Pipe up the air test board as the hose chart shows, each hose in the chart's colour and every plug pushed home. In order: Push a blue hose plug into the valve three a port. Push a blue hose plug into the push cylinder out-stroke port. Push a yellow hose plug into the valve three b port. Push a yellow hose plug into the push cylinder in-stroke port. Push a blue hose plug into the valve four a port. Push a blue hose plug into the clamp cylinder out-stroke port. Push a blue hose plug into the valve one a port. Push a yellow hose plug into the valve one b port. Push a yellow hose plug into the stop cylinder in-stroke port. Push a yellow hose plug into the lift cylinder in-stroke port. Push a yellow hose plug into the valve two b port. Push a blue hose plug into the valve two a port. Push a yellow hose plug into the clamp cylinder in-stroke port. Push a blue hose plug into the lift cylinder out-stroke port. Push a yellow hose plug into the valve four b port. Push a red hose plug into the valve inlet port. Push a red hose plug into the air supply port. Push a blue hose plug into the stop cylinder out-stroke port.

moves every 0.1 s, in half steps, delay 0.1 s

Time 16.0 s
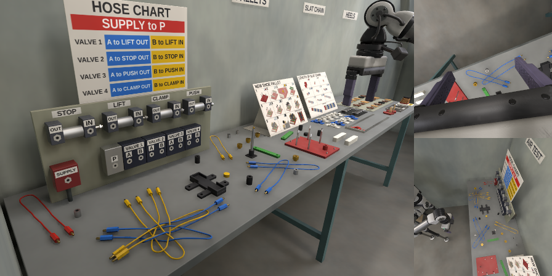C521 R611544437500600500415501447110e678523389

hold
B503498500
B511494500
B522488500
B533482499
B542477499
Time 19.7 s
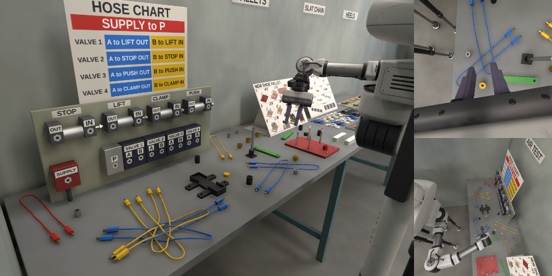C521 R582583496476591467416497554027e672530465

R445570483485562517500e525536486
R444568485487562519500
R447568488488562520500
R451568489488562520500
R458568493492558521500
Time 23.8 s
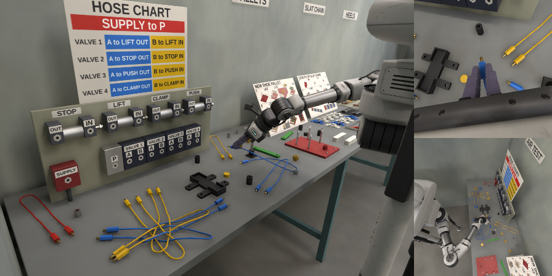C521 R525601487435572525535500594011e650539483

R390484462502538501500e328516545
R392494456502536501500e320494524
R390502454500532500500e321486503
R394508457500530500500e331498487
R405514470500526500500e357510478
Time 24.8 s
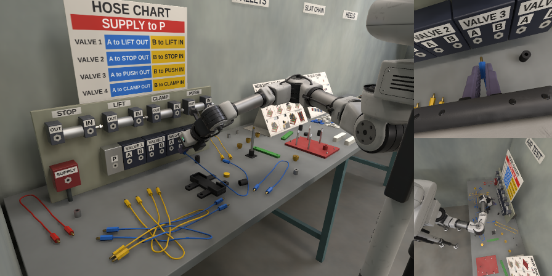C521 R476604476453571552574500567011e582545489

R494510509
hold
R500500500
hold
R497498503
R492496508502502499500
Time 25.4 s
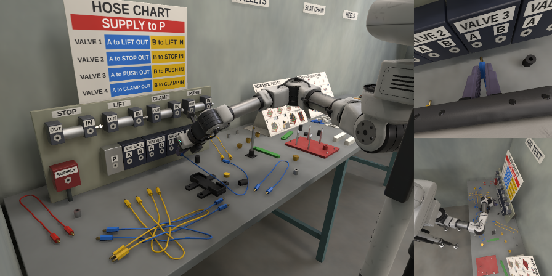C521 R474606479452571552574501567011e581547489

R485494510503502497500
R482492512503502497500
R484492512502502499500
R489496511
R491498510
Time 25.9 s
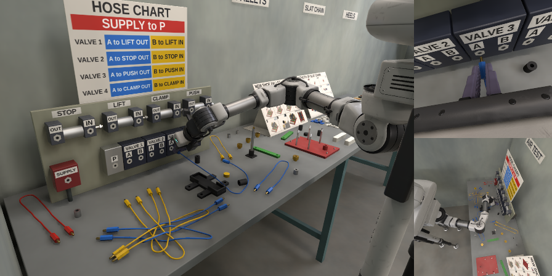C521 R471605482455571554575498566011e578547487

R491500510
R489500511502500501500
R488504515504500501500
R485504519505500504500
R482506520
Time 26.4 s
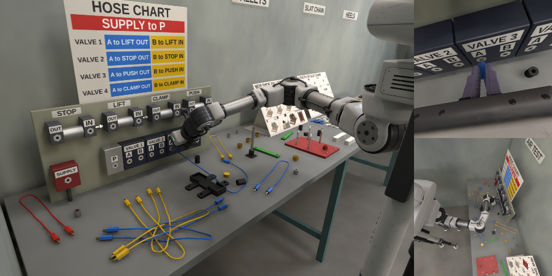C521 R469605484455571554575497566011e577547487

R481506524503500505500
R485506519
R488504515501500502500
R496502507500500500500
R502500501498500499500
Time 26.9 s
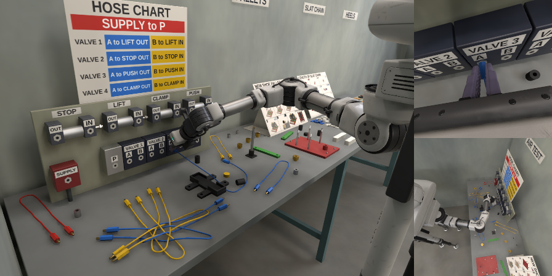C521 R468605485454570555575497566011e576547487

R502500501498500499500
hold
R502500501
hold
R502500501500502500516
hold
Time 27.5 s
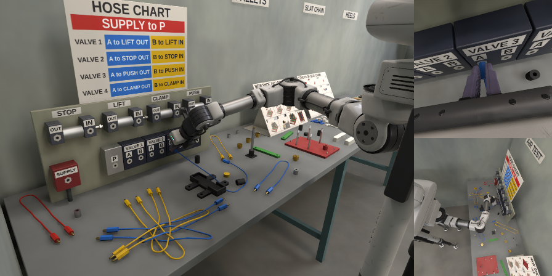C521 R468605485454571554575498566011e577547487

hold
hold
hold
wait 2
R507488489
R516472479
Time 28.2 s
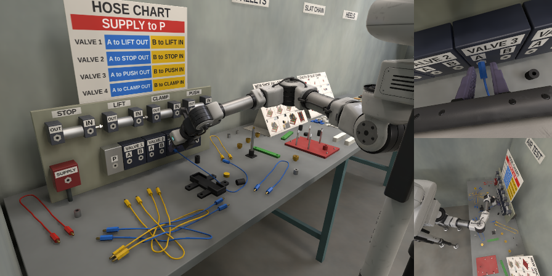C521 R468605485455571554575497566027e577547487

R531450463e516464502
R546438454e524452502
R564440455501498498500
R583458471501496498500
R599496502498492499500
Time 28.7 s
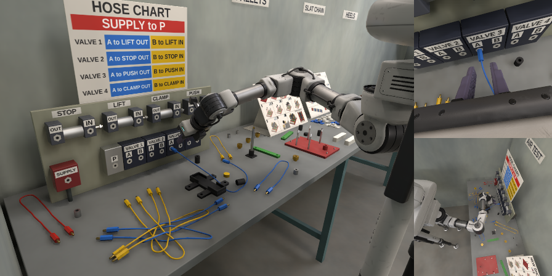C521 R480591475455571554575497567027e582538488

R608532531498492501500
R611550549498490501500
R612552553500490500500e646522511
R613542558500490500500e653510494
R611536557498490501500e651510479
